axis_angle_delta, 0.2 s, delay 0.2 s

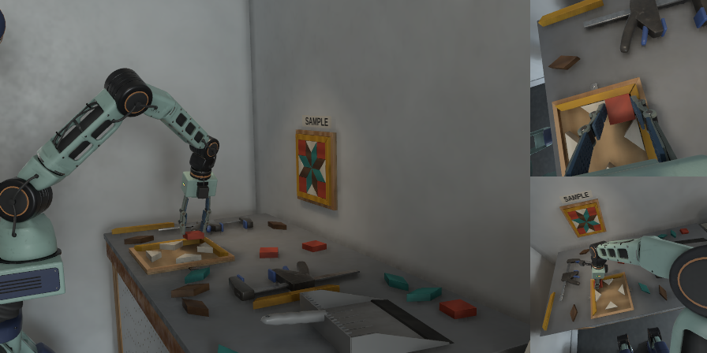R 513 198 72, -6 35 -94, 100 -1 -7, 53. Base. Camera 12 -1453 472, 41 90 -14, 91 -42 -3

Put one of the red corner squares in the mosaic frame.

position: 0.2 0.1 -0.7; rotation: -0.45 0.54 -0.71 0.7; gripper: 4.4
base: 0.0 0.0 0.0
